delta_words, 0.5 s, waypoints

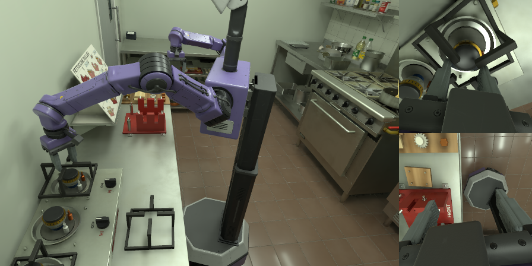R -101 524 1444, 0 100 0, 95 0 32, 94. L -410 595 652, 0 100 0, 59 0 81, 44. Base. Camera 771, 5 55 83, 100 -9 0

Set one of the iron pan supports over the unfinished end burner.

R right 2 away 1 tipaway 0 L right 1 down 1 away 2 tipaway 0 close 10 B500500500
